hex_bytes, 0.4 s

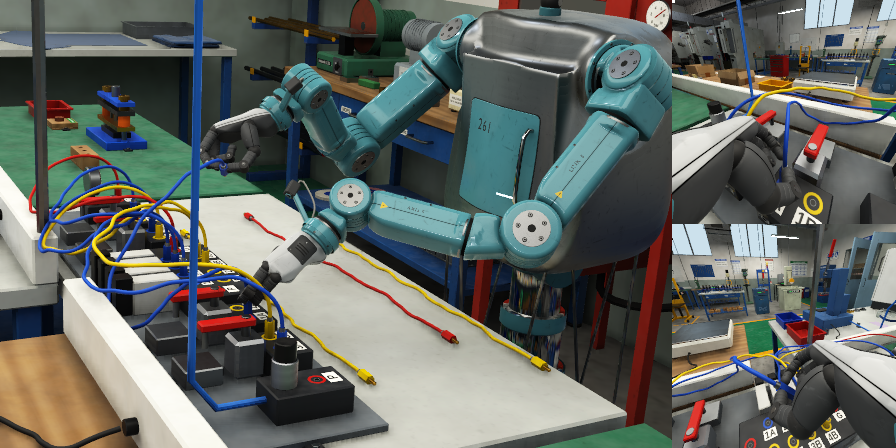R -168 400 1650, -14 74 -65, -98 0 21, 2, tips 18 34 106, 20 58 107, 6 45 63. L -109 549 1461, -63 76 13, 21 1 98, 6, tips 18 -32 106, 18 -62 108, 7 -43 74. Base. Camera 633, 2 28 96, 100 -6 0

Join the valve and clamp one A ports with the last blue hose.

800800800800800800FFF8008008008008008008008008008027F7802800800800FFF800800800801843801800800800800800800
